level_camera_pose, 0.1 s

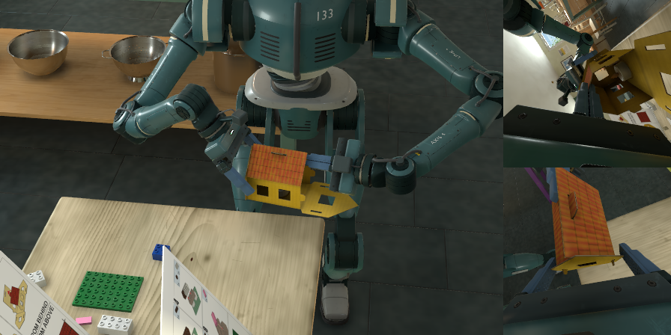R -19 1036 1288, 62 76 -19, -30 0 -95, 110. L 82 995 1276, -92 8 39, -21 72 -66, 0. Camera 1967, -2 62 78, 100 3 0
R495759572562576481470500405110 L520749569408508539479572434000

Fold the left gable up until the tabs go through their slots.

R495760572562576481470500405110
